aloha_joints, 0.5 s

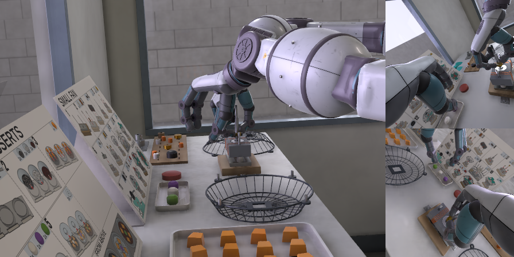R joints 130 50 -92 122 73 -67 47, 667 -79 89, -13 -4 -99, 86 49 -13, 4, tips 25 40 133, 27 74 135, 9 55 81. L joints 116 59 -76 120 66 -43 26, 744 97 147, 25 -24 -94, -69 64 -35, 40, tips 22 -28 153, 30 -88 154, 6 -88 154. Torso joints 278. Base. Camera 707 1263 386, 5 -98 -20, -100 -4 -5
[2.020, 1.024, -1.327, 2.090, 1.158, -0.750, 0.446, 0.34, 0.022, -0.028, 0.153, 0.030, -0.088, 0.154, 0.006, -0.088, 0.154, 2.271, 0.871, -1.607, 2.125, 1.274, -1.170, 0.822, 0.03, 0.025, 0.040, 0.133, 0.027, 0.074, 0.135, 0.009, 0.055, 0.081, 0.278, 0.000, 0.000, 0.000]

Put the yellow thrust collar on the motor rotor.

[2.020, 1.024, -1.327, 2.090, 1.159, -0.750, 0.446, 0.33, 0.022, -0.028, 0.153, 0.030, -0.088, 0.154, 0.006, -0.088, 0.154, 2.258, 0.873, -1.616, 2.127, 1.254, -1.158, 0.827, 0.00, 0.024, 0.042, 0.132, 0.028, 0.071, 0.134, 0.009, 0.055, 0.081, 0.278, 0.000, 0.000, 0.000]
